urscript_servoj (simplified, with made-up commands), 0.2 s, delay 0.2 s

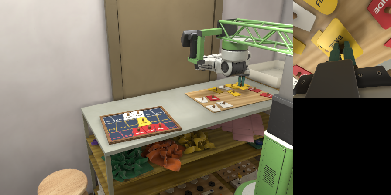R joints 2 78 86 99 -78 -96 -66, 610 -370 74, 0 -1 -100, -55 -84 0, 12. Torso joints 365. Base. Camera -735 1030 762, 84 -38 -39, -42 -91 -3
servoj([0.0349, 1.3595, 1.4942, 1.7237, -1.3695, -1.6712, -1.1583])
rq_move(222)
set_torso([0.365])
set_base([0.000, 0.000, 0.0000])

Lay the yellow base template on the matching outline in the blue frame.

servoj([-0.2085, 1.3390, 1.5031, 1.9222, -1.3715, -1.7096, -1.4565])
rq_move(254)
set_base([0.000, 0.000, -0.0003])
